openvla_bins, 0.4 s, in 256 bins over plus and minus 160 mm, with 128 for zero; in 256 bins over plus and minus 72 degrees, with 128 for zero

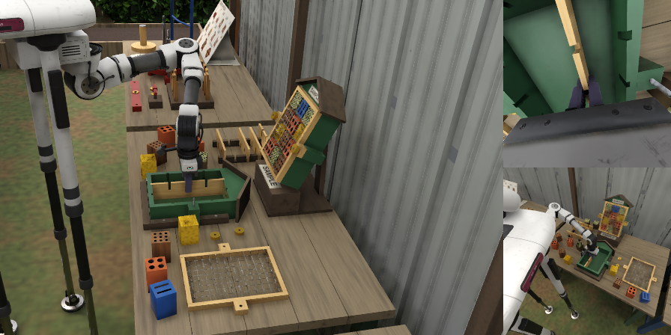R -208 65 1691, -5 86 51, -22 -50 83, 8. Base. Camera 1730, 6 -86 -51

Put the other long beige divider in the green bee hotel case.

128 126 126 128 128 128 53 128 128 128
